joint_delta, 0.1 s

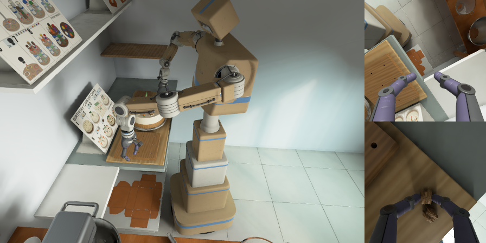R joints 61 69 -119 85 -31 -17 -101, 253 -563 864, 8 -18 -98, -90 -44 0, 20, tips 0 -17 145, 0 20 147. L joints 83 14 -97 41 -78 2 -13, 499 257 1021, 1 0 -100, 66 75 1, 34, tips 0 26 146, 0 -26 147. Torso joints 694. Base. Camera 404 1095 1893, -15 -77 -62, -98 17 3

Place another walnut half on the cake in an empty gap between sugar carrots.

R515461515424459592494485t500503499i500493498 L500499500499500501500500t500500500i500499500 B500500500
